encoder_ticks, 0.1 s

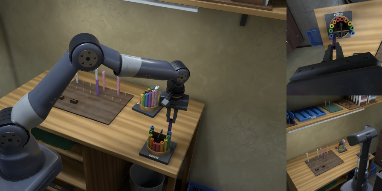R joints 51 50 53 2 76 -61, 431 -453 166, 3 1 -100, -16 99 1, 13. Torso joints 484. Base. Camera -399 -630 831, 78 29 -55, 38 -93 5
2632,2622,2645,2068,2917,1356,13,484,0,0,2048

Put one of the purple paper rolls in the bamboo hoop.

2631,2623,2653,2068,2907,1356,11,484,0,0,2048
